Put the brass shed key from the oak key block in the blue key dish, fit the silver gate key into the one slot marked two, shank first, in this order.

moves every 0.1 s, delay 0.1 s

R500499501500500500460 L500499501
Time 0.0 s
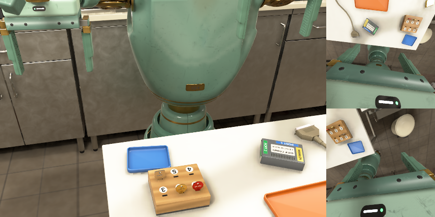C534 R453564373500600500401500488110e405533421 L550550382500600500401500487110e610506423

R503500500500502500460
R507502498500505500460
R514505494500510500460 L500500500
R521508491500516500460
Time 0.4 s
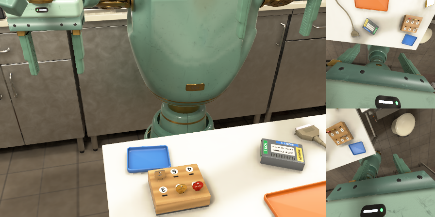C534 R455565372500600500400500493054e406533420 L550549383500600500401500487110e610506423

R526511489500519500485
R529514487499520500500
R530515487499520500500
R530516487499521499500
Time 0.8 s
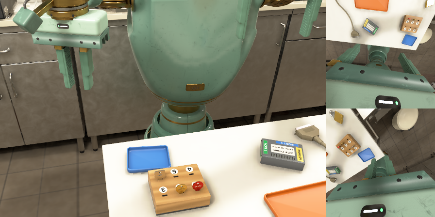C534 R466570367499600500402499520024e412532414 L550550382500600500401500487110e610506423

R529517487500521499500
R530517487500520499500
R530517487499520500500
R530517488499520500500
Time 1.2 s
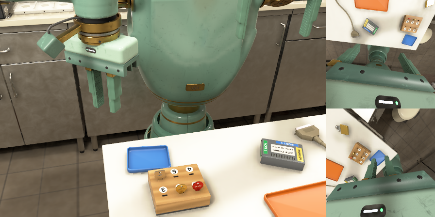C534 R478577361500600501412499547024e421532406 L550550382500600500401500487110e610506423

R530517488499521499500
R530516487499521499500
R529516487499520500500
R530517487499520500500
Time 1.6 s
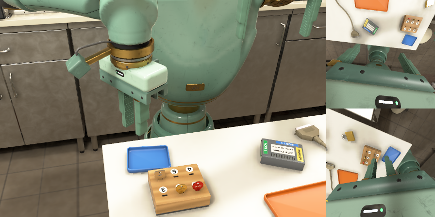C534 R491584356500600501430499571024e432532400 L550550382500600500401500487110e610506423

R530517487499520499500e528507488
R529517487499520499500e528509489
R527516489500520499500
R523516490500520500500
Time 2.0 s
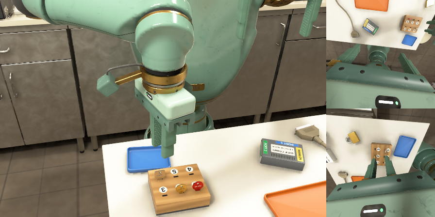C534 R503592350500600500453499588024e444535395 L550550382500600500401500487110e610506423

R518515492499518500500
R514513494499515500500
R509511497499510499500
R504509499499505499500
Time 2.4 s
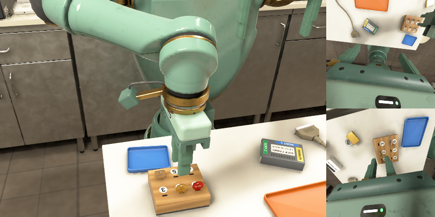C534 R510598347500600501476499597024e453537392 L550550382500600500401500487110e610506423

R501506500499502500500
R500503500
R500501500500500500500
hold
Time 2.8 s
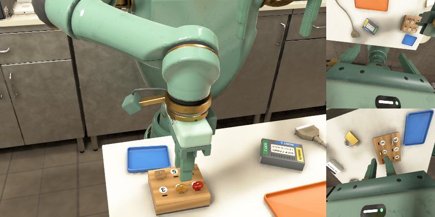C534 R511601347500600500479500598024e454538392 L550550382500600500401500487110e610506423

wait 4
R500499501
hold
hold
R500500501
R499505501
R499510501
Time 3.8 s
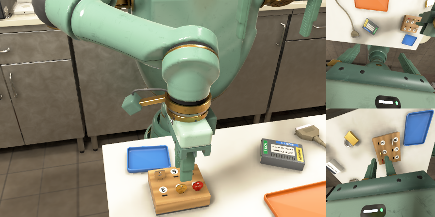C534 R511601347500600500479500598024e454538392 L550550382500600501401500487110e610506423

R499517501
R499521502
R499520501
R500516501
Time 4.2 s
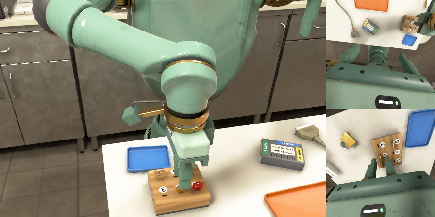C534 R510607347500600500479500598024e454542391 L550550382500600501401500487110e610506423

R501511500
R500507501
hold
hold
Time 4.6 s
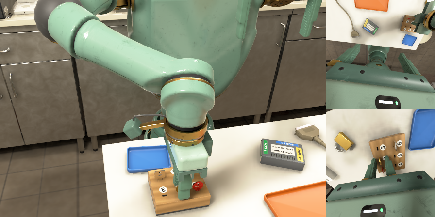C534 R510613347500600500479500598024e454545391 L550550382500600501401500487110e610506423

hold
R500499500500500500476
hold
hold
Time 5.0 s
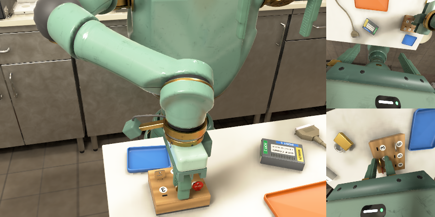C534 R510613347500600500479500598009e454545391 L550550382500600500401500487110e610506423

hold
hold
hold
R500496501
R500492501
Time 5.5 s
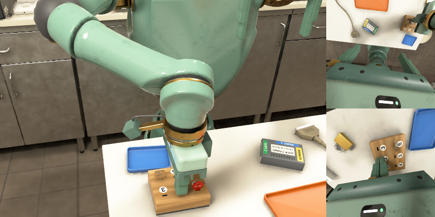C534 R510613347500600500479500598001e454545391 L550550382500600501401500487110e610506423

R500484501
R500478501
R500474502
R498475504501500500500
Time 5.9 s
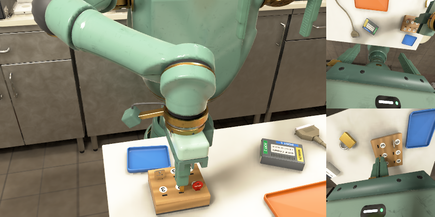C534 R510606347500600500479500598001e454542391 L550550382500600501401500487110e610506423

R494480510504500501500
R490488518508500502500
R485495527511500503500
R481499535512500503500
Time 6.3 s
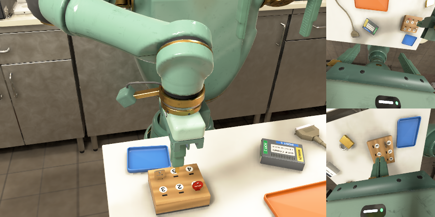C534 R507599352498600507479493597001e452537392 L550550382500600501401500487110e610506423

R478500539513500503500
R477501541513500503500
R479504538514500503500
R481509534514500503500
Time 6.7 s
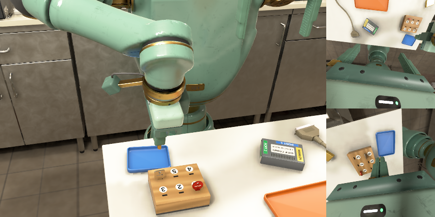C534 R499599368495597524479475595001e444535395 L550550382500600501401500487110e610506423

R485517527513500503500e496501501
R489522520512500503500e500507499
R493522512509500503500
R496520506506500502500
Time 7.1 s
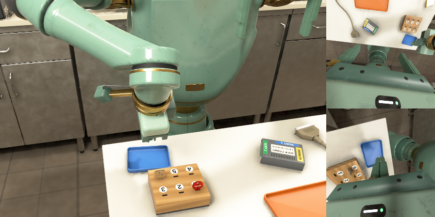C534 R493606378491591541481458589001e441535396 L550550382500600500401500487110e610506423

R499514502503500501500
R500508501
hold
hold
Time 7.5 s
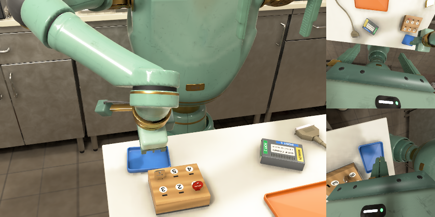C534 R493612379490589544481455587001e442540394 L550550382500600501401500487110e610506423

hold
R502500497
R504500494
R504500496
R502500499500500500511
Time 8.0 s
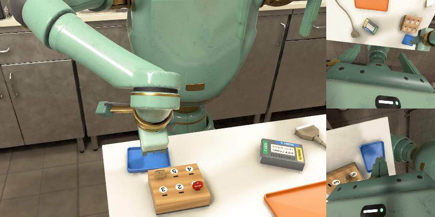C534 R493612378490589544481455587001e443540394 L550550382500600500401500487110e610506423

hold
hold
hold
R499500501
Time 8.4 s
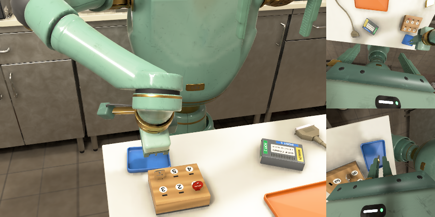C534 R494612377490589544481455587012e444540394 L550550382500600500401500487110e610506423

R499505503
R499509505
R499507505
hold
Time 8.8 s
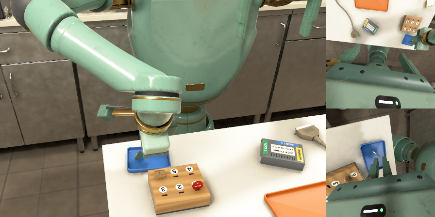C534 R494614378490589544481455587012e443541394 L550550382500600500401500487110e610506423

hold
hold
R501500496
R502501492
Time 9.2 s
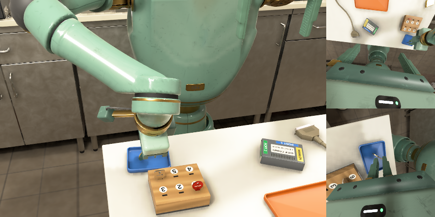C534 R493614379490589544481455587012e443542394 L550550382500600500401500487110e610506423

R503501489
R503501488
R503498489499500500500
R502494492497500499500
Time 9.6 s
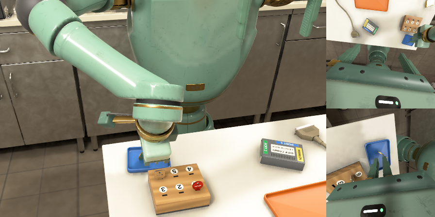C534 R494615374490589544482454587012e446543393 L550550382500600500401500487110e610506423

R502486494493500498500
R502477494489500497512
R504471488485500497500
R507471480483500496500
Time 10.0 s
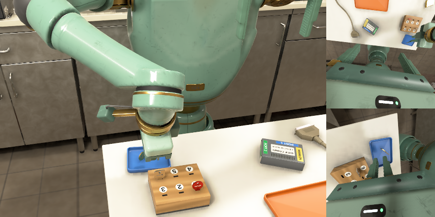C534 R495610371492593536481463591024e444539394 L550550382500600501401500487110e610506423

R509477474482500496500
R509485472483500496500
R508494477485500496500
R506501483488500497500
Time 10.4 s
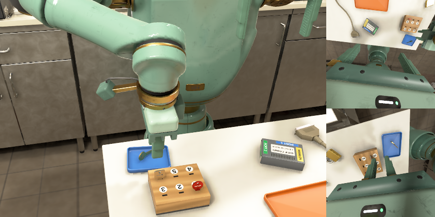C534 R498600361497599512479487597024e442533396 L550550382500600501401500487110e610506423

R504505490492500498500
R502507495
R500506498
R500503500499500500500
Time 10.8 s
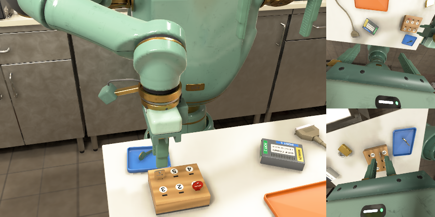C534 R500602356500600500479500598024e441535396 L550550382500600501401500487110e610506423

hold
hold
hold
R500504501
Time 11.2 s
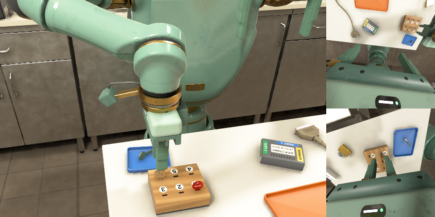C534 R500603355500600500479500598024e441535396 L550550382500600500401500487110e610506423

R500509501
R500515501
R500517501
R500516501
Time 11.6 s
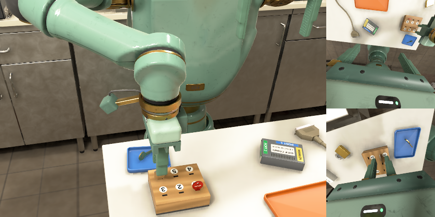C534 R500607356500600500479500598024e441537395 L550550382500600500401500487110e610506423

R500513500500500500500
R500509500
R500505501
R500502501
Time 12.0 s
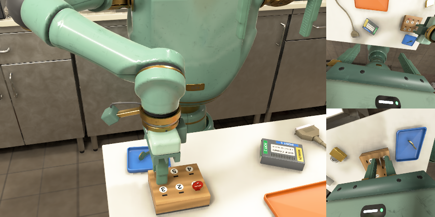C534 R500613356500600500479500598024e442540394 L550550382500600501401500487110e610506423

hold
hold
R500499500500500500476
hold
hold
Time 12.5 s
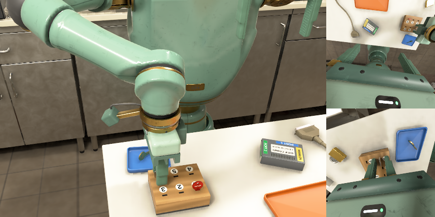C534 R500613356500600500479500598019e442541394 L550550382500600501401500487110e610506423

hold
hold
hold
R500498501
R500496501
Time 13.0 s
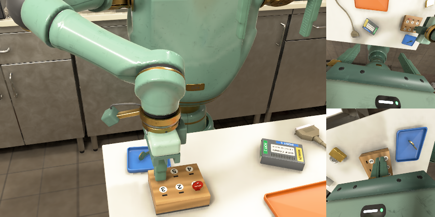C534 R500613356500600500479500598001e442541394 L550550382500600501401500487110e610506423

R500491501
R500488501
R500485501
R500484500
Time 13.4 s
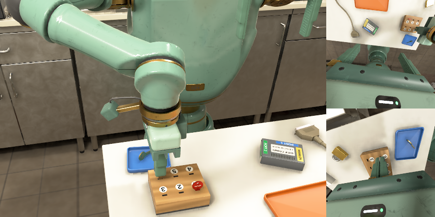C534 R500609356500600500479500598001e441539395 L550550382500600501401500487110e610506423

R502487499
R505491496
R511495491
R516498487
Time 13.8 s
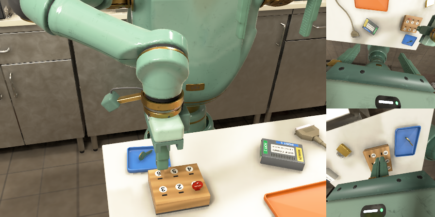C534 R502604354500600500479500598001e442536395 L550550382500600500401500487110e610506423

R519500485
R518500485
R513500489
R508500494
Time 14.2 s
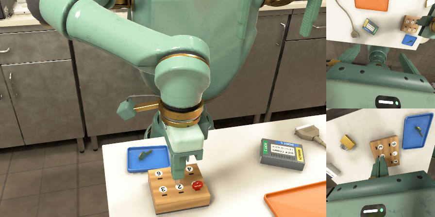C534 R509605348500600500479500598001e452537392 L550550382500600500401500487110e610506423

hold
hold
R500499500
hold
hold
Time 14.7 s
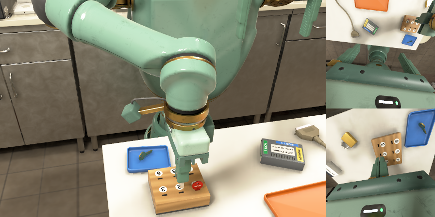C534 R510605347500600500479500598001e454538392 L550550382500600500401500487110e610506423

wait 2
R500500501
R500502501
R500504501
R499505500
R500505500
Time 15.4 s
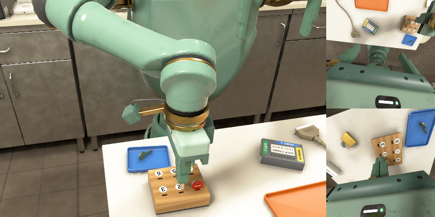C534 R510606347500600500479500598001e455539392 L550550382500600501401500487110e610506423

R500505501
R500505501
R500505501
R500505500
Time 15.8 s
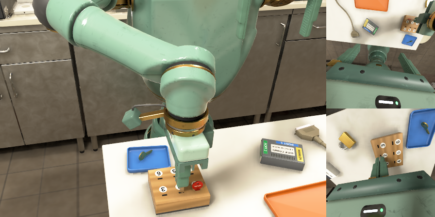C534 R510608347500600500479500598001e455540392 L550550382500600501401500487110e610506423

R500505500
R500505501
R500505501
R500505501
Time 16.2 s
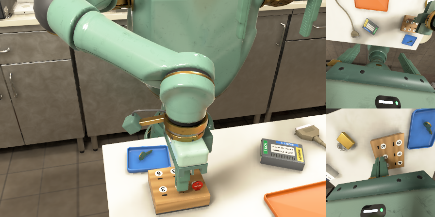C534 R510610347500600500479500598001e455541391 L550550382500600500401500487110e610506423

R500505500
R500504500
R500503501
R500501501
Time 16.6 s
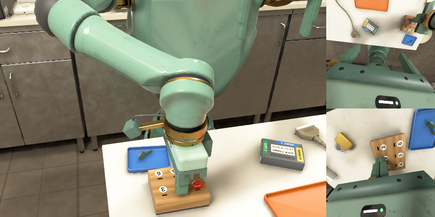C534 R510613347500600500479500598001e455543391 L550550382500600501401500487110e610506423

hold
hold
R500500500500500500515
hold
hold
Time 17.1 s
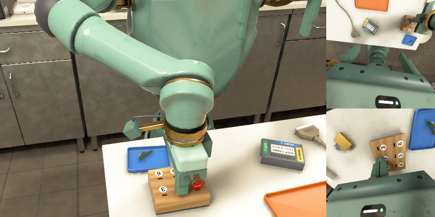C534 R510613347500600500479500598006e455543391 L550550382500600500401500487110e610506423

R500499501
R500496501500500500508
R500492501
R500485501
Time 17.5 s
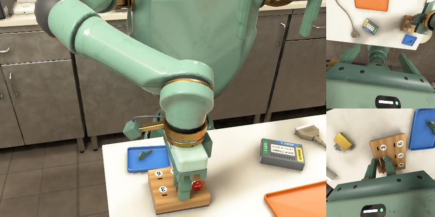C534 R510613347500600500479500598024e455543391 L550550382500600501401500487110e610506423

R500475501
R500465500
R500456500
R499454501500500500540
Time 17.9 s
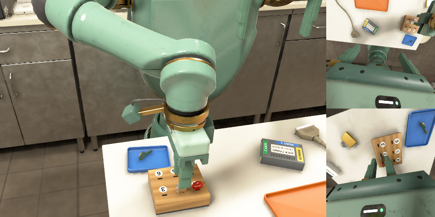C534 R510603347500600500479500598024e454537392 L550550382500600501401500487110e610506423

R499458501500500500540
R500467500500500501540
R501478500500500501540
R500488501501500500538
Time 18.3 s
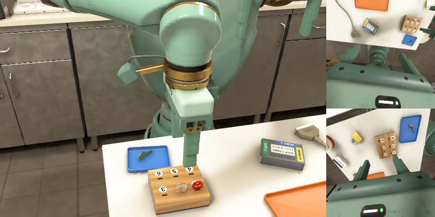C534 R510586347500600499479501598072e455528394 L550550382500600500401500487110e610506423

R500495501
R499498501500500500500
hold
hold
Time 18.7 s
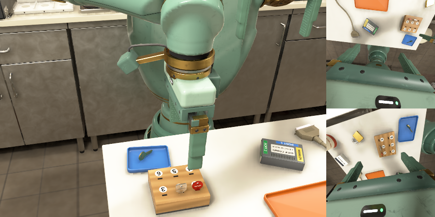C534 R510583347500600500479500598110e455527394 L550550382500600501401500487110e610506423

hold
R500500500
hold
hold
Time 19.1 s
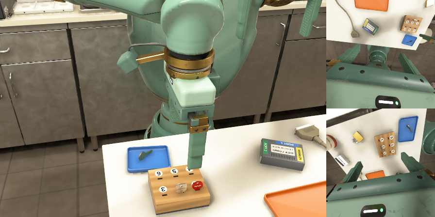C534 R510583347500600500479500598110e455527394 L550550382500600501401500487110e610506423

hold
hold
hold
hold
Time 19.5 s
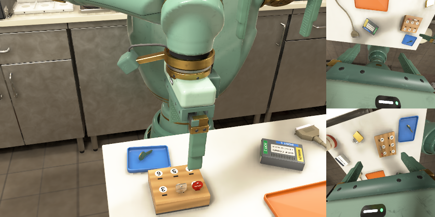C534 R510583347500600500479500598110e455527394 L550550382500600501401500487110e610506423

done
